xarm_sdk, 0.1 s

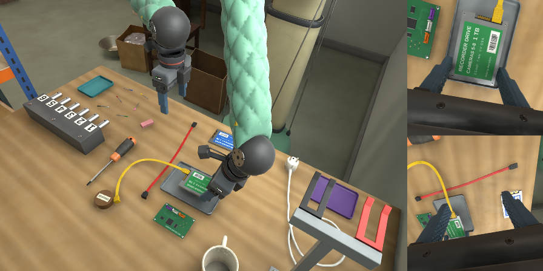R 807 69 195, 0 -1 -100, -98 -18 1, 80. L 883 275 56, 9 -40 -91, -98 -20 0, 69. Camera 1208 486 660, -55 -42 -72, -64 77 4
right.set_servo_cartesian([807.0, 68.9, 194.8, 179.6, -0.5, -79.6])
right.set_gripper_position(615)
left.set_servo_cartesian([883.4, 275.3, 55.5, -179.7, -24.4, -78.7])
left.set_gripper_position(534)

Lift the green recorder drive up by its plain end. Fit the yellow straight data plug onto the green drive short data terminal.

right.set_servo_cartesian([807.1, 69.0, 194.5, 179.5, -0.5, -79.5])
left.set_servo_cartesian([883.4, 275.0, 55.8, -179.7, -24.5, -78.7])
left.set_gripper_position(425)
